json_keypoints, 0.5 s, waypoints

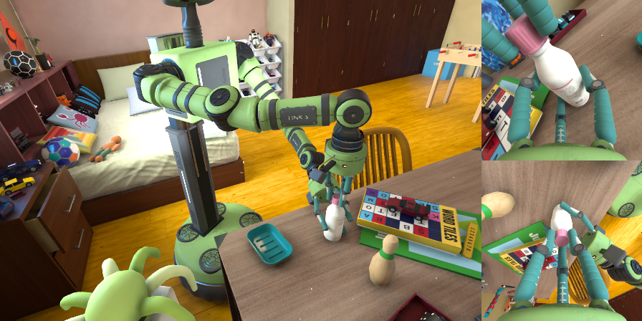R 638 -134 139, -1 0 -100, -95 -33 0, 25. L 652 -134 50, 67 -69 -28, -72 -69 0, 61. Camera 774 -629 557, -57 63 -53, 78 62 -9
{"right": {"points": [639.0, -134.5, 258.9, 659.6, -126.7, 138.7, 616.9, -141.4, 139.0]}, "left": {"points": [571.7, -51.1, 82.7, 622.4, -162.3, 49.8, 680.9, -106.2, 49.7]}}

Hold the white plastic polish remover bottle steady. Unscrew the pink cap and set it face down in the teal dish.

{"right": {"points": [638.9, -134.1, 259.8, 640.9, -119.9, 139.7, 636.5, -148.5, 139.8]}, "left": {"points": [571.7, -51.0, 81.6, 625.5, -159.4, 48.8, 678.0, -108.8, 48.7]}}
